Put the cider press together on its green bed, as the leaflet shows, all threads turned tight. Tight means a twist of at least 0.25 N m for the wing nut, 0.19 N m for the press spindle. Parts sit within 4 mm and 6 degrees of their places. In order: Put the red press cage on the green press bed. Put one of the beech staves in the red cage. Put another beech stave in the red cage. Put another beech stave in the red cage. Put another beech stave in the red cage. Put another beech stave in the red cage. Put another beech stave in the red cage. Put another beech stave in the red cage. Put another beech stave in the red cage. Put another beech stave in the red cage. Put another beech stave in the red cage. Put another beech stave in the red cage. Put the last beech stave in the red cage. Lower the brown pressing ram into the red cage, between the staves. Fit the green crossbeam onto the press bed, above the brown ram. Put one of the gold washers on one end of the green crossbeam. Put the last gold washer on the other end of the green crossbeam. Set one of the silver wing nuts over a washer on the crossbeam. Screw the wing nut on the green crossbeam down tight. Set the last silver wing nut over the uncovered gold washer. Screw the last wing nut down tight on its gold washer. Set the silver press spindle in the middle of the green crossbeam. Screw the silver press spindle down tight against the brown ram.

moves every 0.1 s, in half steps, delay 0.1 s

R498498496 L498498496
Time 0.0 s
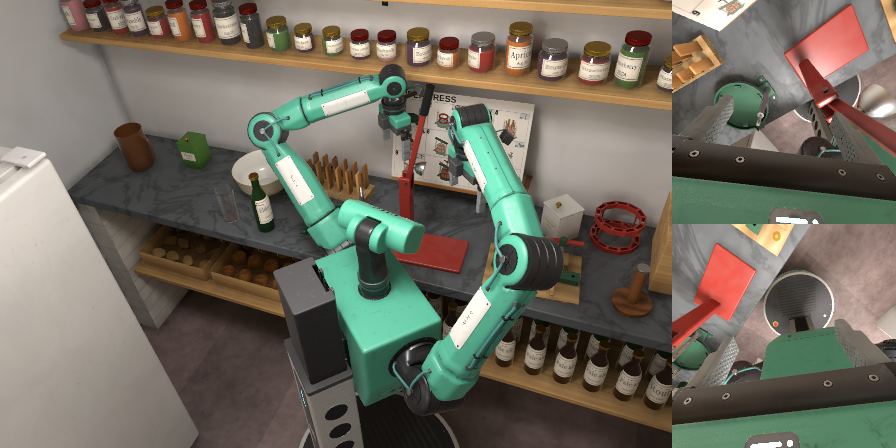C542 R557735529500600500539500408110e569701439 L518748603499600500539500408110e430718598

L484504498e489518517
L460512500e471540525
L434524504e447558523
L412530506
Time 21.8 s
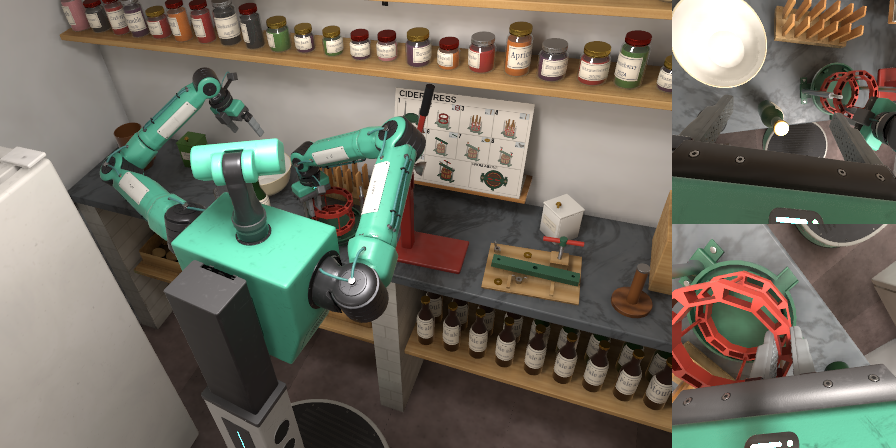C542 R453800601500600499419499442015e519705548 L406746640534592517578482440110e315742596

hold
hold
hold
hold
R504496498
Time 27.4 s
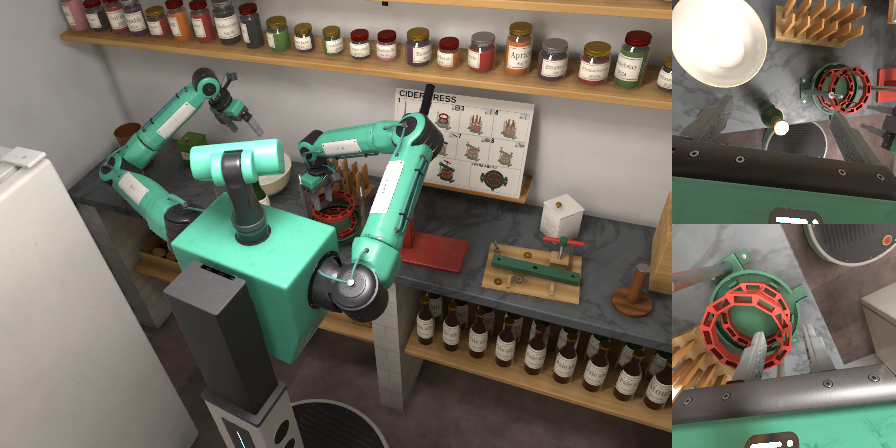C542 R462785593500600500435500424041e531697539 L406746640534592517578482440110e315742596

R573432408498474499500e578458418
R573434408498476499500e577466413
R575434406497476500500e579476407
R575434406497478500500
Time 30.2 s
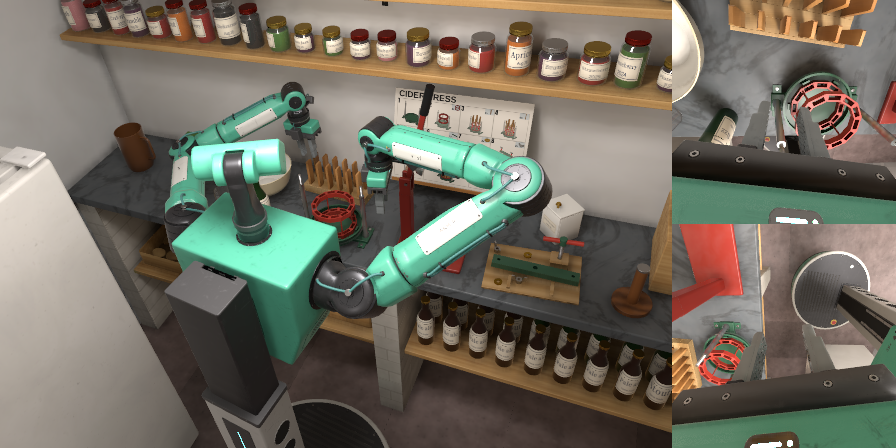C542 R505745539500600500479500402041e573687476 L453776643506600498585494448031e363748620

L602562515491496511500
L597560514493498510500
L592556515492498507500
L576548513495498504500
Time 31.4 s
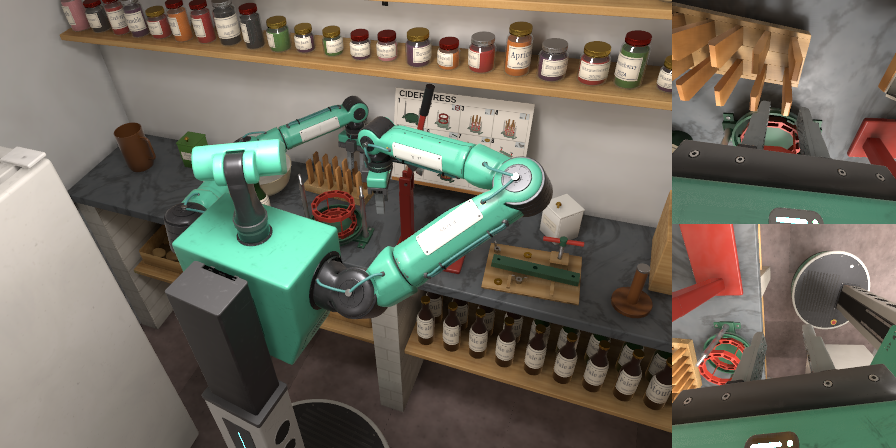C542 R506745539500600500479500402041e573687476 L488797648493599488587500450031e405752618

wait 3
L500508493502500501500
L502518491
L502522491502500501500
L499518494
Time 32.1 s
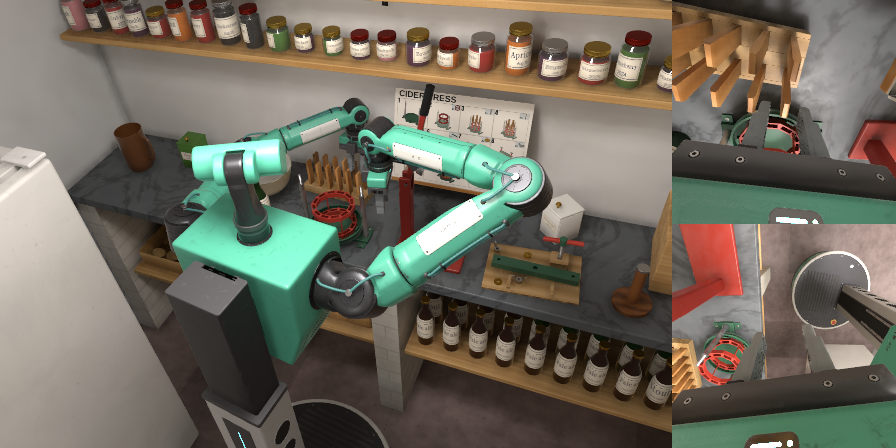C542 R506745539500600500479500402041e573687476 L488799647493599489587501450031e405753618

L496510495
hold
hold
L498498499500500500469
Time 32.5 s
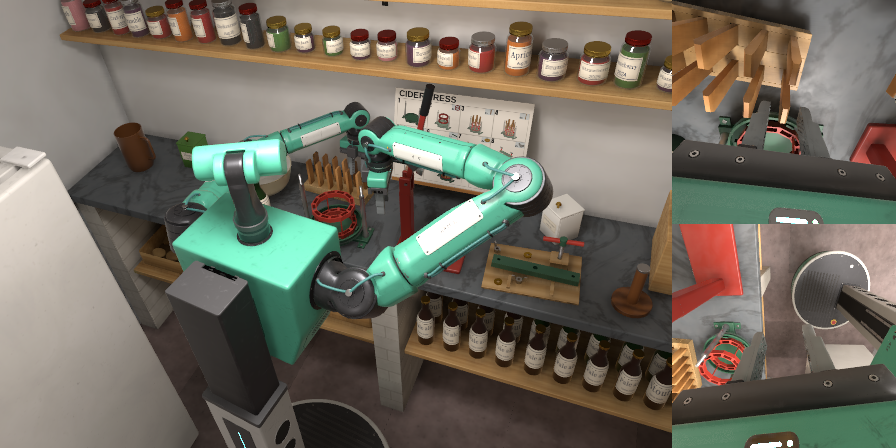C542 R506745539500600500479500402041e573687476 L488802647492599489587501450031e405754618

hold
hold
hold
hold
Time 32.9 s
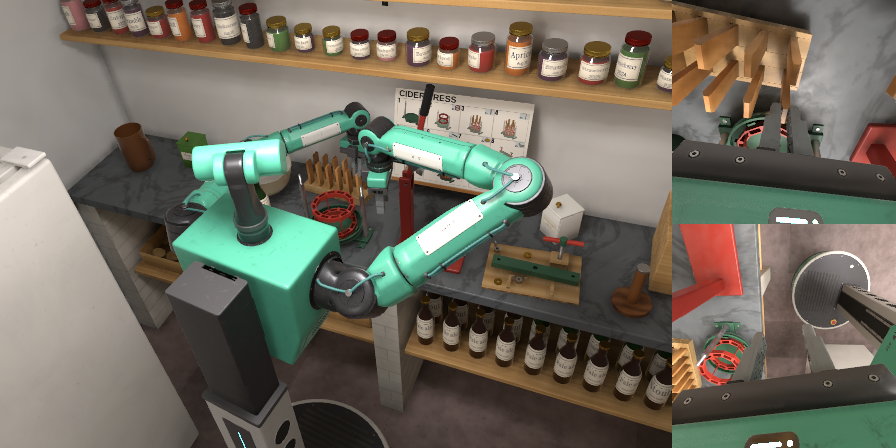C542 R506745539500600500479500402041e573687476 L488802647492599489587501450008e405754618

hold
hold
hold
L496498499
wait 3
L498472499
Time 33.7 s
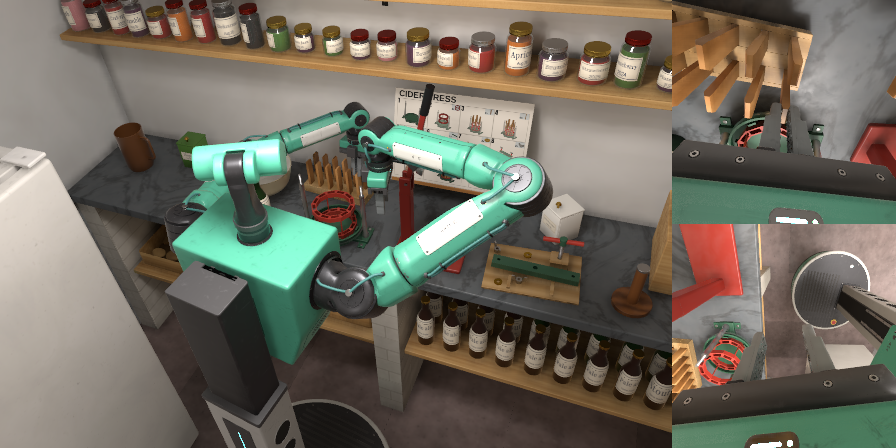C542 R506745539500600500479500402041e573687476 L488802647492599489587501450008e405754618

L498444496500502500500e503468502
L492424484501510498500
L482420471500520497500
L468428466497532498500e467456510
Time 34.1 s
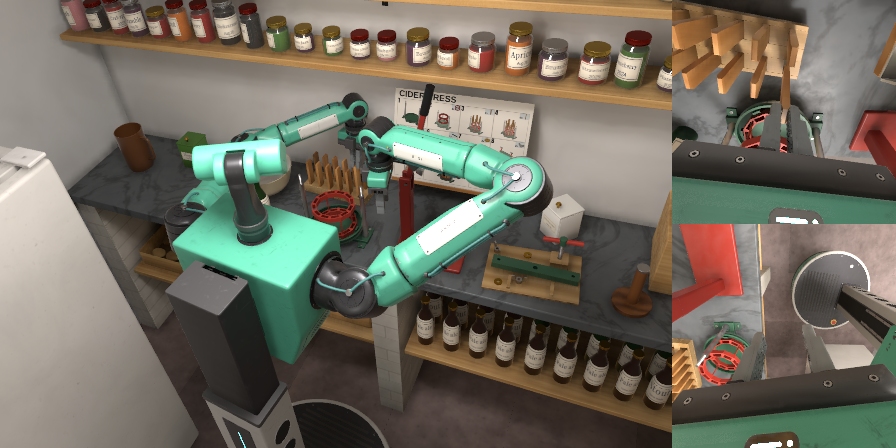C542 R506745539500600500479500402041e573687476 L487791645492599490584501446008e404749619

L455444470497540498500e453444512
Re502502501 L428468495498548499500e433452512
L407490519500554500500e421476508
L401504530500554500500e425492506
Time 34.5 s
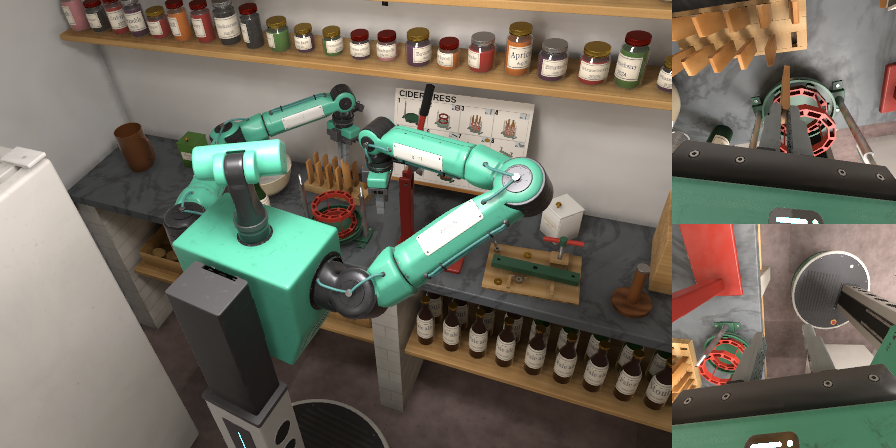C542 R506745539500600500479500402041e573687476 L476781642490599492564500423008e393740621

L412506523500552503500
L442490493500548503500e456488499
Re502500504 L474472458502544501500e471466498
L505456428500538500500e491458498
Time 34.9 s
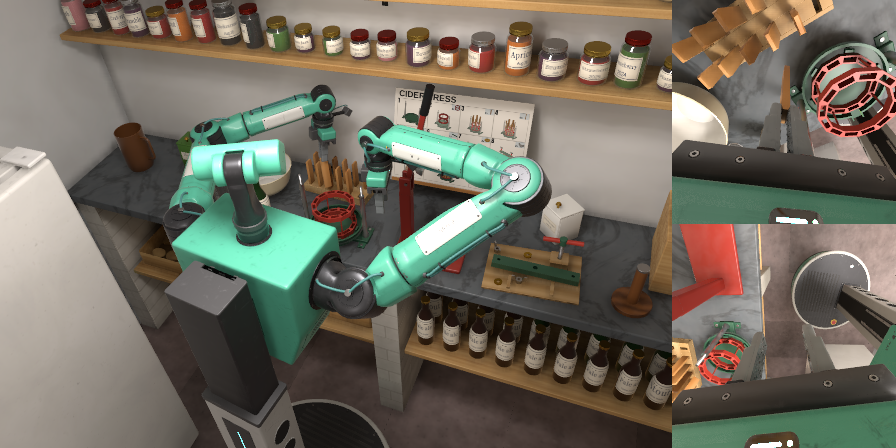C542 R505745539500600500479500402041e573687476 L460781644487599496532500405008e378738622

L520450415499530502500e510448497
L526456424497520500500e520454497
L520468445498512499500
L509482472498506499500
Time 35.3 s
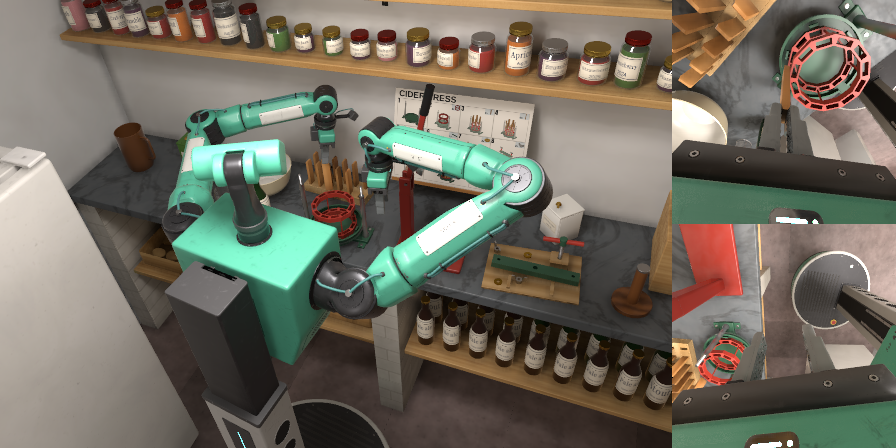C542 R506745539500600500479500402041e573687476 L464772629486599498513500401008e378728621

hold
hold
hold
L500498497
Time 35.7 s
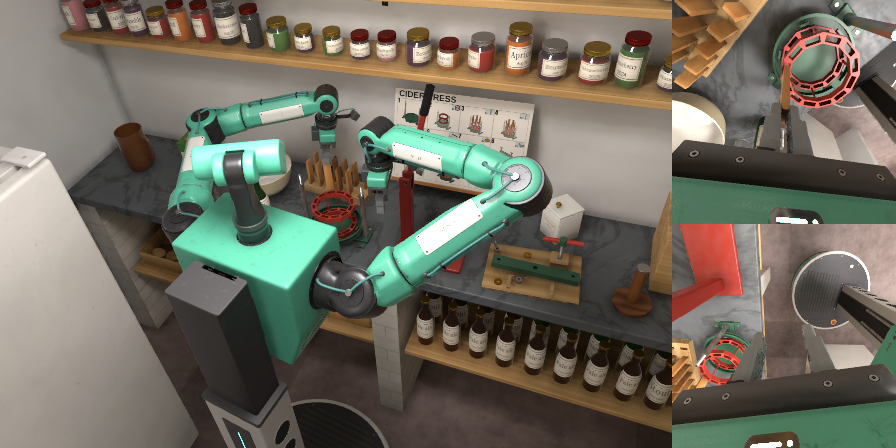C542 R505745539500600500479500402041e573687476 L464771627486599498511499401008e379727621

hold
L501498496
hold
hold
hold
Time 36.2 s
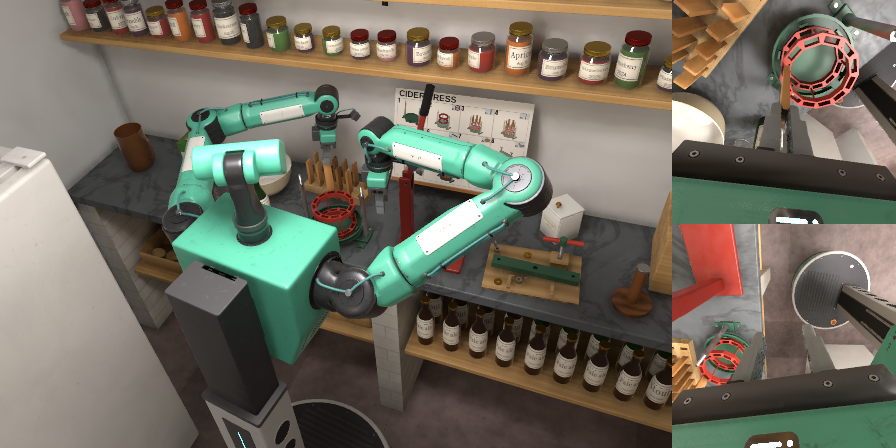C542 R506745539500600500479500402041e573687476 L465771627486599498511500401008e379727621

L501506496504502501500
L500514493506504502500
L500520493504504501500
L498526496
L498542499
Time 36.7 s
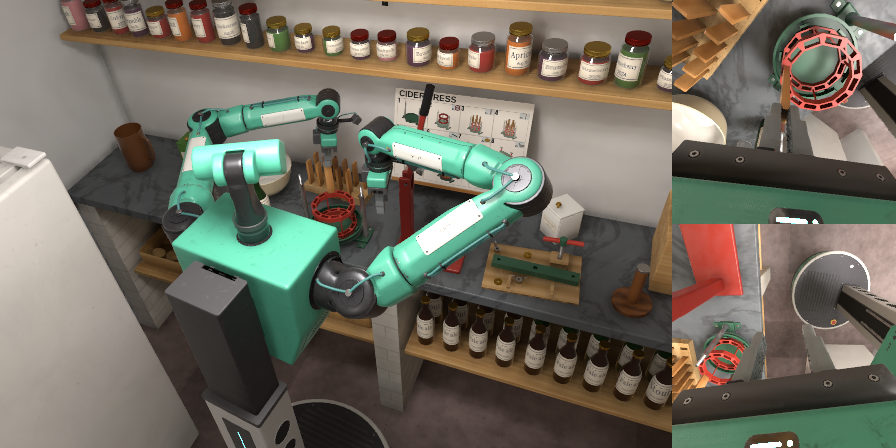C542 R506745539500600500479500402041e573687476 L465774626485599501509502400008e379728621

L498556499
L498564499
L498562499
L498550499e504520501
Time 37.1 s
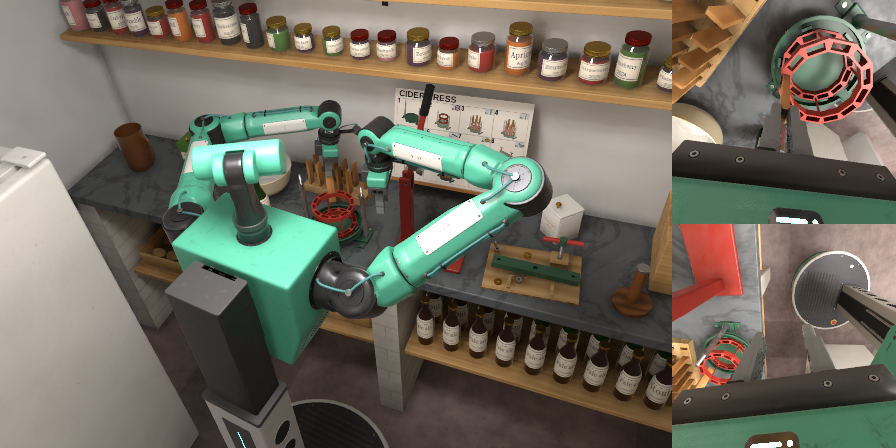C542 R506745539500600500479500402041e573687476 L465785626486599501509502400008e379733622

L498538499
L498528499
L497526498
L498514499
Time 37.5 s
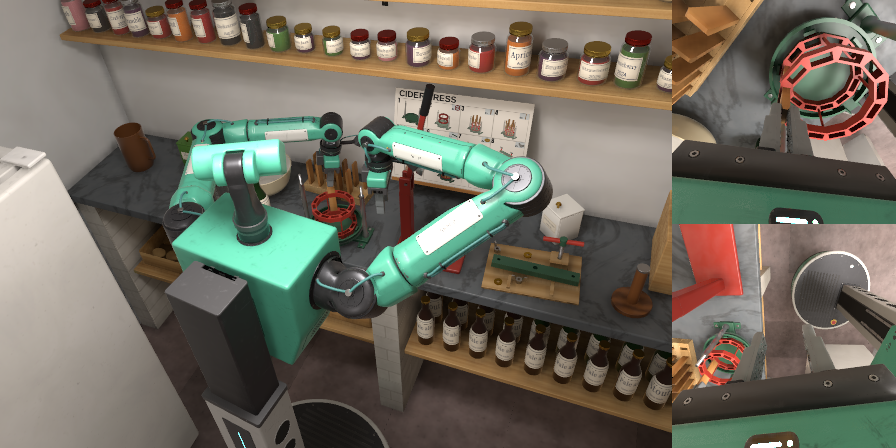C542 R506745539500600500479500402041e573687476 L465794626486599501509502400008e379737622

L498504499
L498498499
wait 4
L497498500
hold
hold
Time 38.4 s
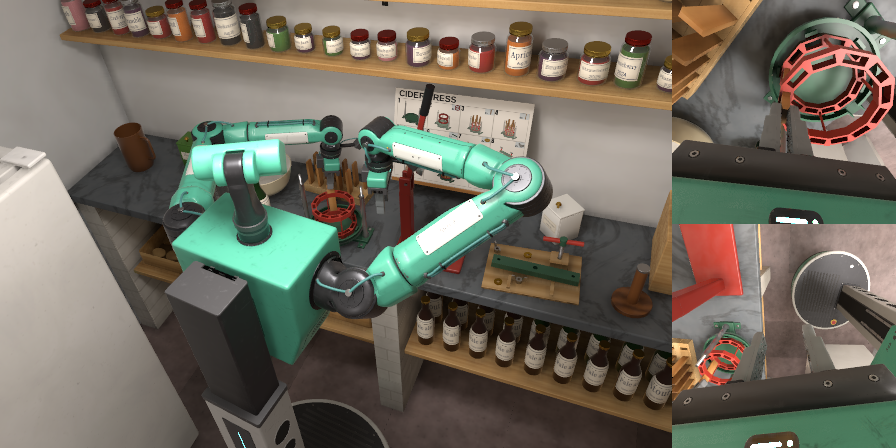C542 R506745539500600500479500402041e573687476 L465796626486599501509502400008e379738622

hold
L498498499502498501513
hold
hold
hold
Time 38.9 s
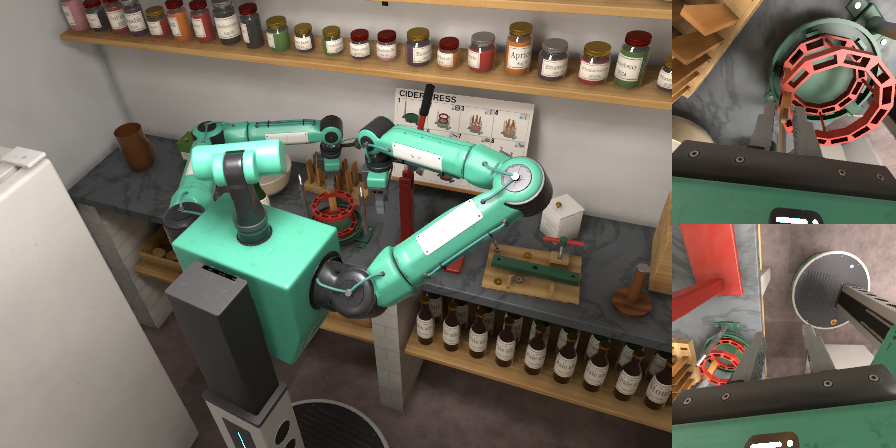C542 R506745539500600500479500402041e573687476 L465796627485599501510503401021e379738622

L501486498501496498500
L506464502500488497500
L511452511501470496500
L517456521502450494500
L525474539502436491510e520490500
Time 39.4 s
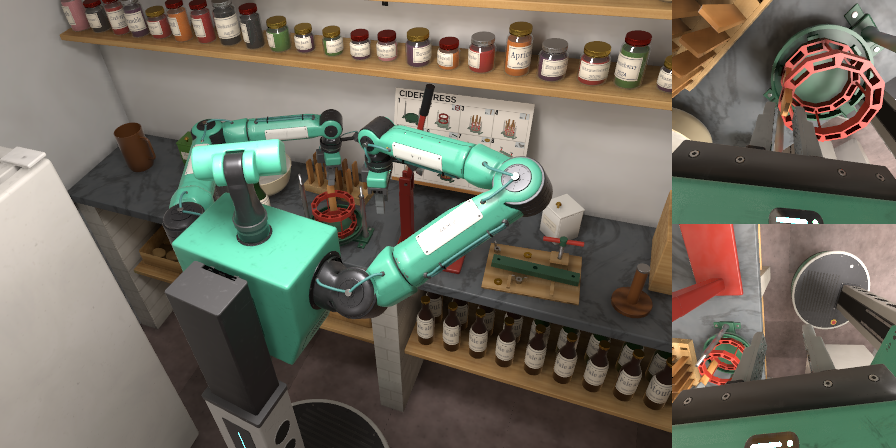C542 R505745539500600500479500402041e573687476 L466790628487599500520503402021e379736622

L533498563503434490500
L536520581504434491500
L541536587507432490500
L537542576508438493500
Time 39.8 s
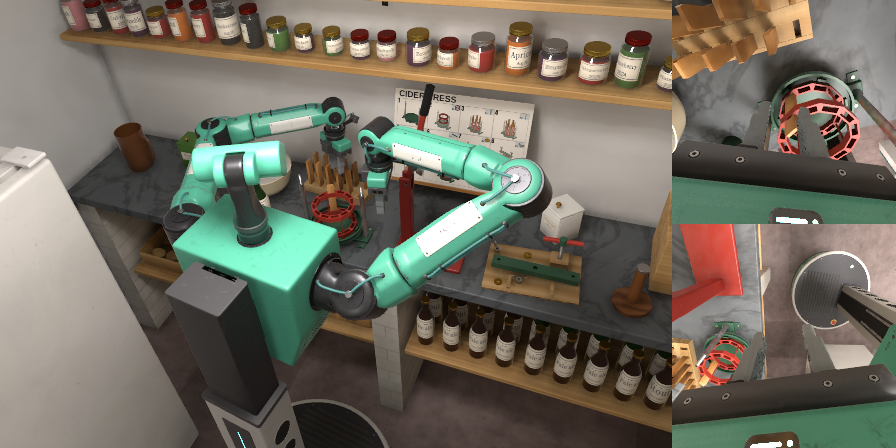C542 R506745539500600500479500402041e573688476 L473789640495600498562502422031e384736622

L527534551506452495500
L515522527505470496500
L506508509504486498500
hold
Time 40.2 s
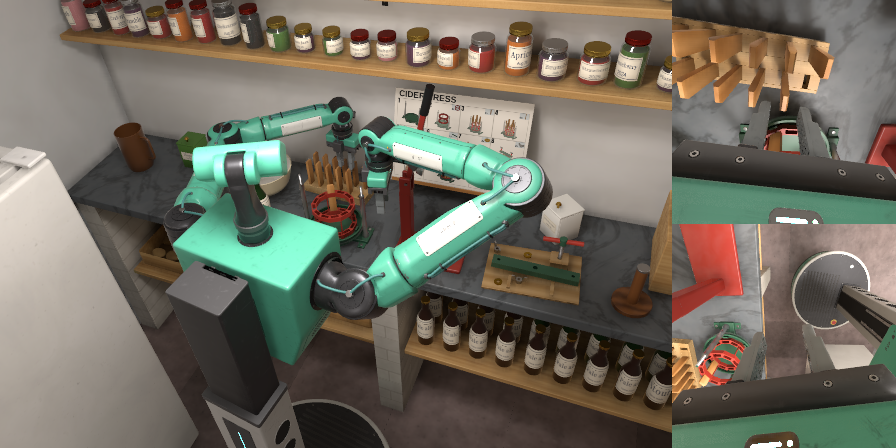C542 R506745539500600500479500402041e573688476 L480796652499600500586501449031e390740621

hold
hold
L497516498e501504498
L498532496e506510499
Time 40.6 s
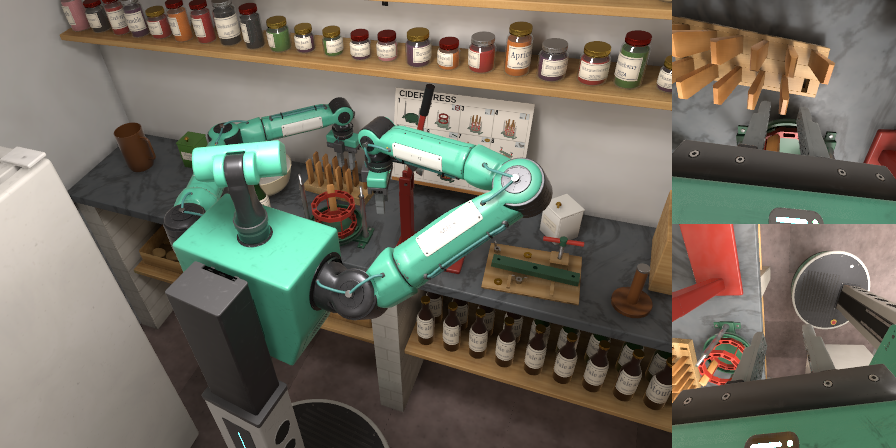C542 R506745539500600500479500402041e573688476 L480797652499600501587501450031e391740621

L498536496
L497528498
L498510499
hold
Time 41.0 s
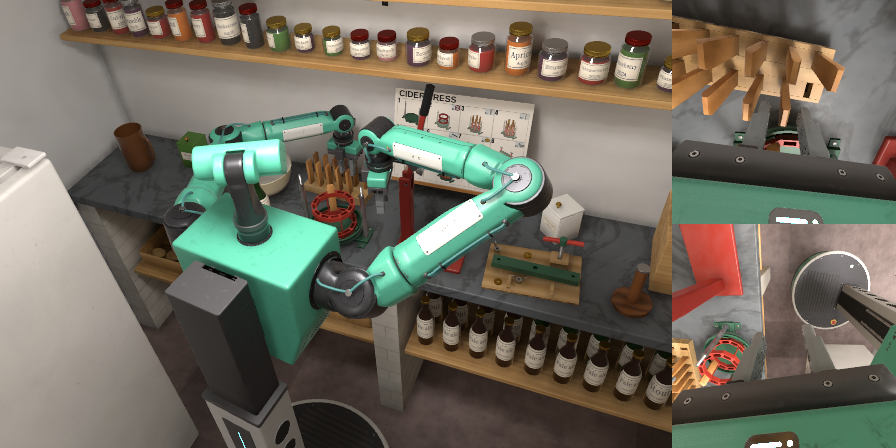C542 R506745539500600500479500402041e573687476 L479804652499600501586502450031e391743621

L500498497
L498498499503500500469
hold
L498498499500500500500
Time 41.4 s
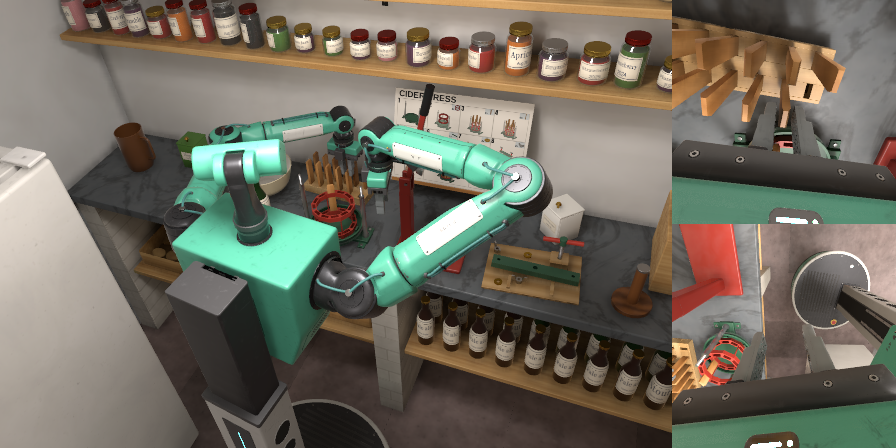C542 R506745539500600500479500402041e573687476 L480804652499600502587502450009e391743621

hold
hold
hold
L500476497
L498452496
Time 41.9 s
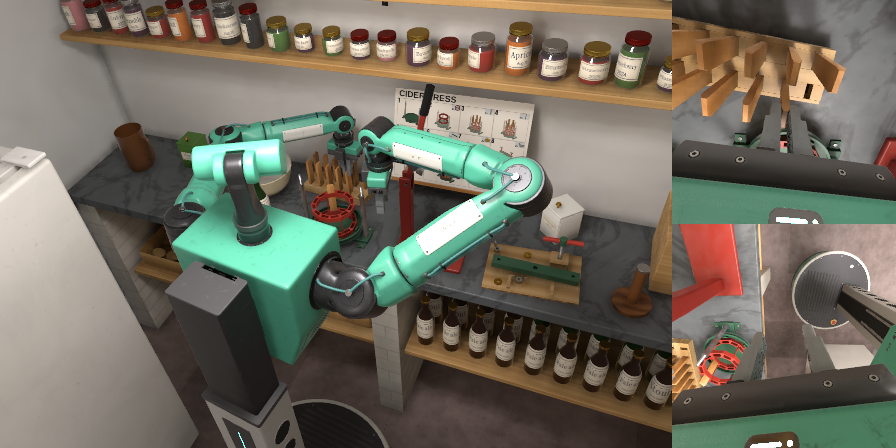C542 R506745539500600500479500402041e573687476 L480803652499600502586502450008e391743621

L500432490501492498500
L503424477504482498500
L504416452508464496500e492460501
L505412431509448494500e483454499
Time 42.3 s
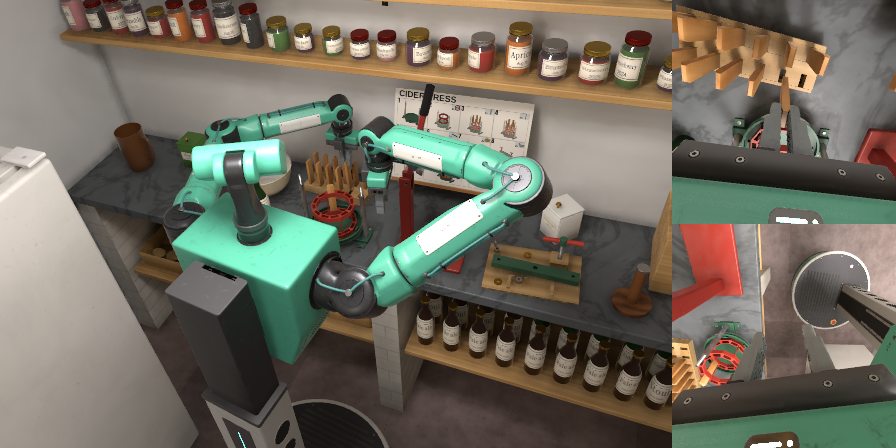C542 R506745539500600500479500402041e573687476 L480790649500600504591502458008e389738622

L503412417505438494500e491454498
L500414412501434496500
L497422415495434496500
L497430422492434497500
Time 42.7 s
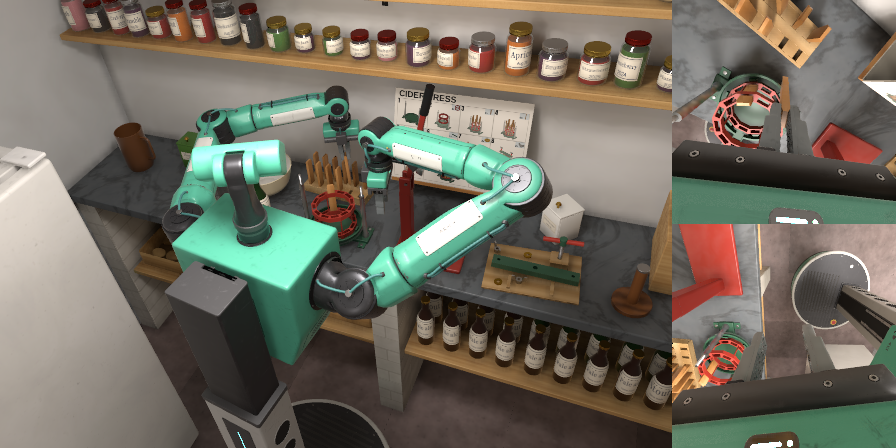C542 R505745539500600500479500402041e573687476 L480772632502600509600498502008e386728621

L496452439490434500500
L496476456489436501500
L496504472492448501500e503498500
L496526482494462501500
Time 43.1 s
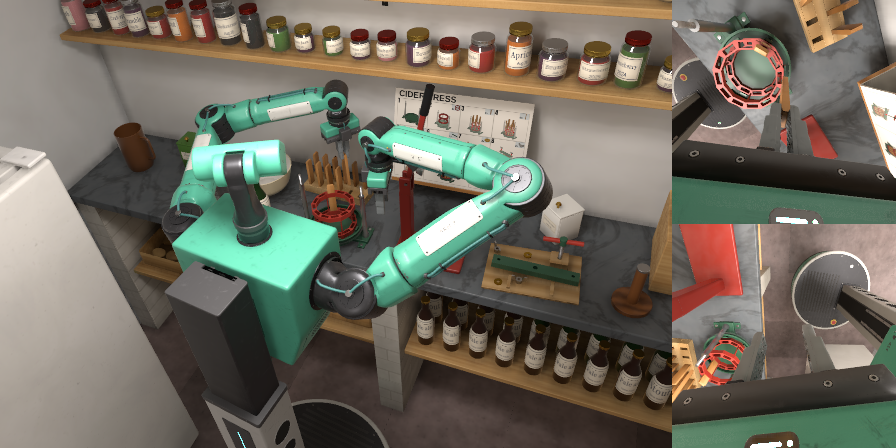C542 R506745539500600500479500402041e573687476 L479764621500600504589499546008e387724621

L497540490497480500500
L498542496
L498526499500498500500
hold
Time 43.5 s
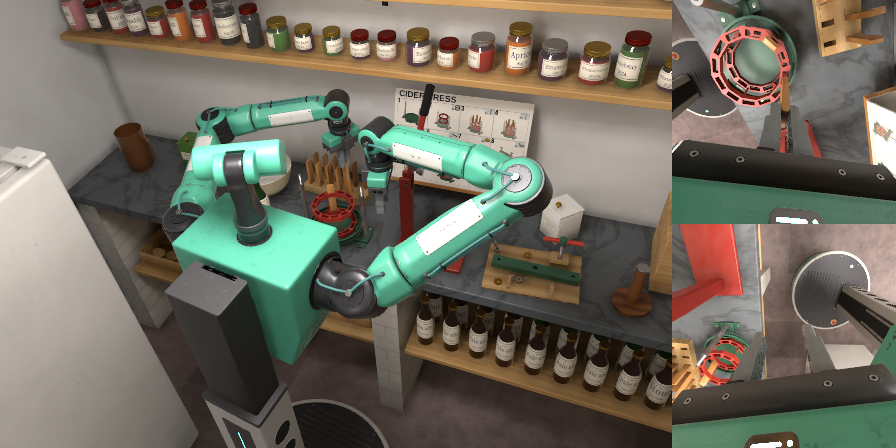C542 R506745539500600500479500402041e573687476 L479772619499600502582500557008e386726621

L498498499
hold
L497500498
L496508502502500501500
L495516504502500504500
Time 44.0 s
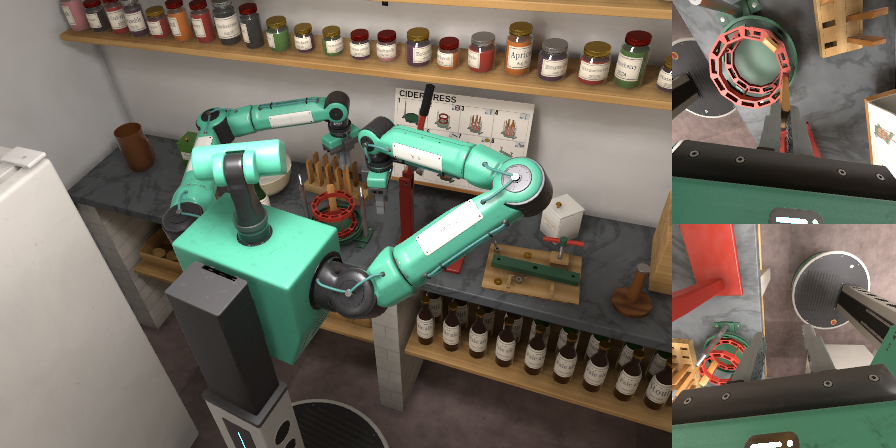C542 R506745539500600500479500402041e573687476 L479773619499600502582500558008e386727621

L496520502
L497526500
L497542500
L496558499
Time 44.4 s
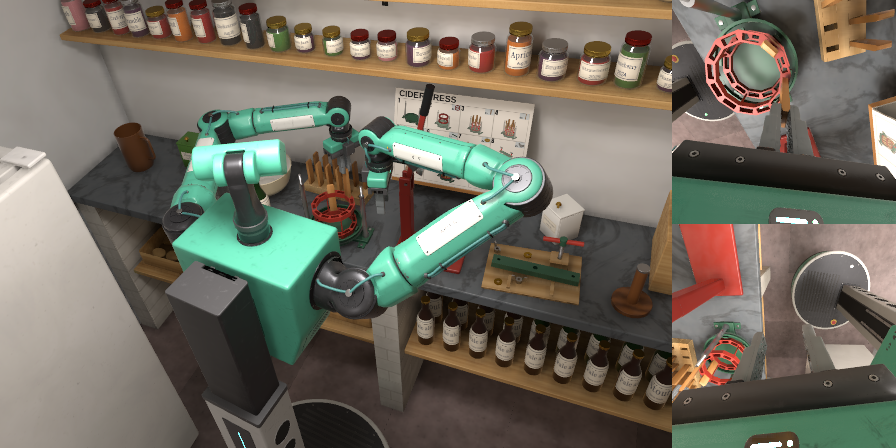C542 R506745539500600500479500402041e573687476 L479778620498600502582501558008e386729621

L496564499
L497564500e504526501
L497552500
L497540500
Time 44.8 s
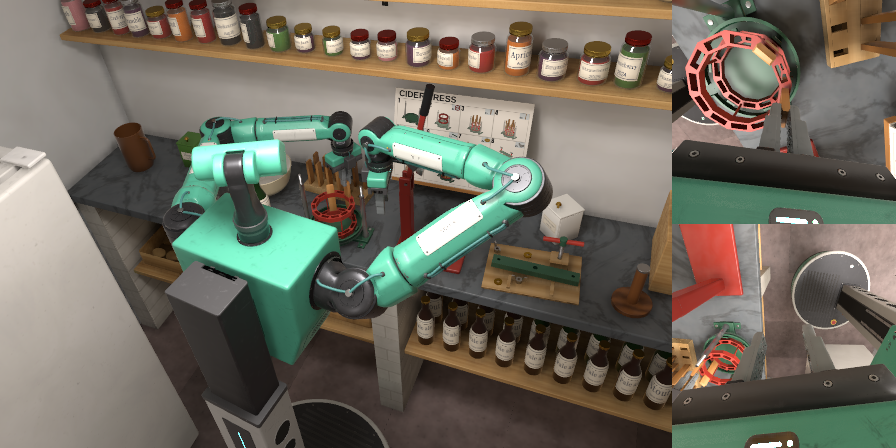C542 R506745539500600500479500402041e573687476 L479791620497600502582501558008e386735622

L496530499
L496526499
L496516499
L497506500
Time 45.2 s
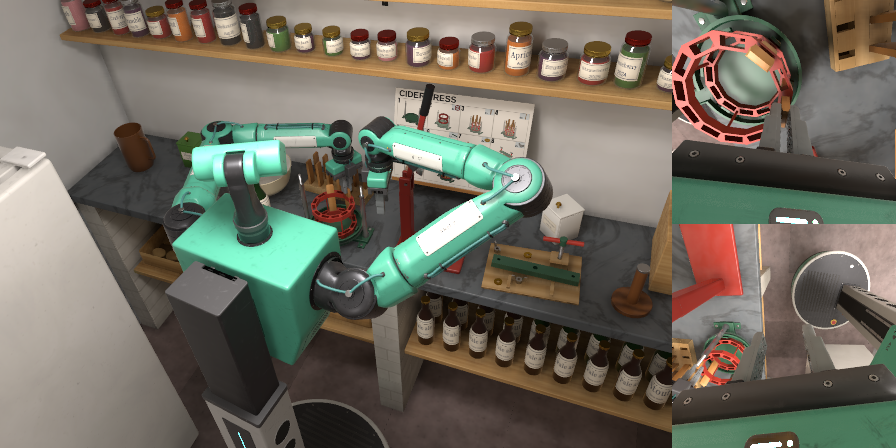C542 R506745539500600500479500402041e573687476 L478798620498600502582500558008e386739622

hold
hold
L498498499
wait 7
L498498499500500500513
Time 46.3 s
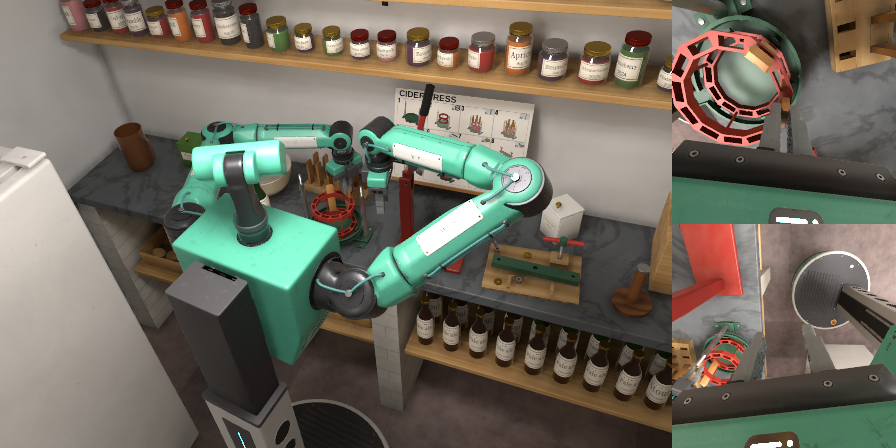C542 R506745539500600500479500402041e573687476 L478798620498600502582501558008e386739622

hold
hold
hold
L498492499
L499472502502506501500
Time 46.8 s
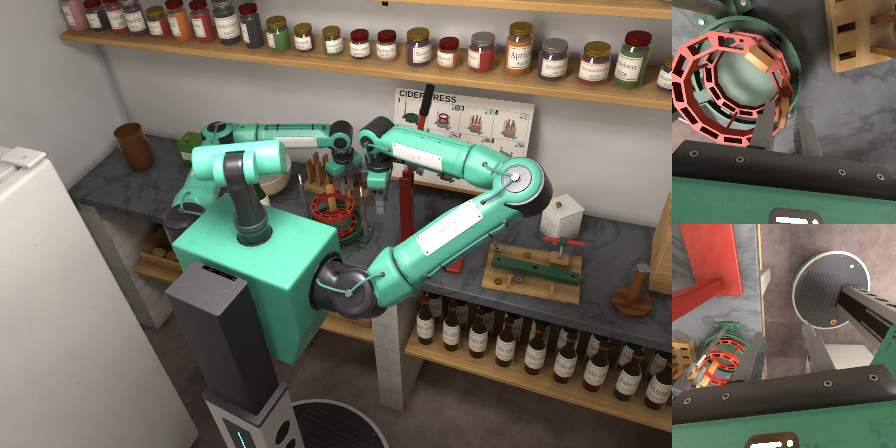C542 R506745539500600500479500402041e573687476 L478798621497600502582501558021e386739622

L501452506503516500500
L504448518504538501500
L506454535506556502510
L507468556509566502500e511478499
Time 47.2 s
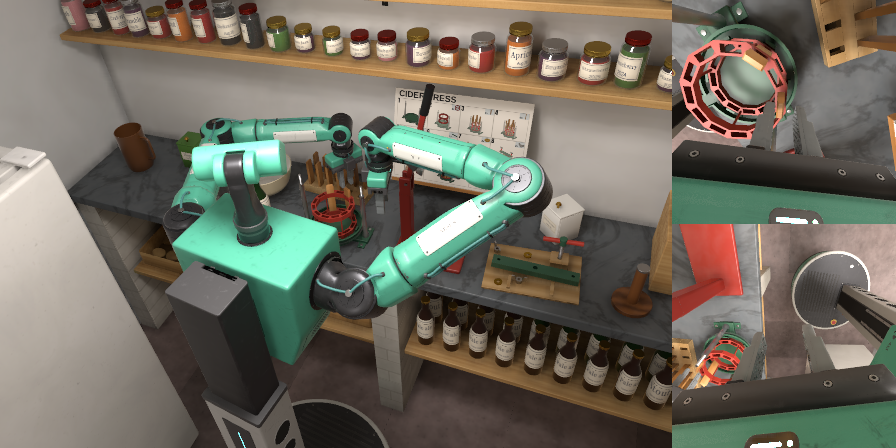C542 R506745539500600500479500402041e573687476 L479790622497600504589500546021e386736622

L510486576510566500500
L513504598510568500500
L515520612511570499500
L515534615511568499500
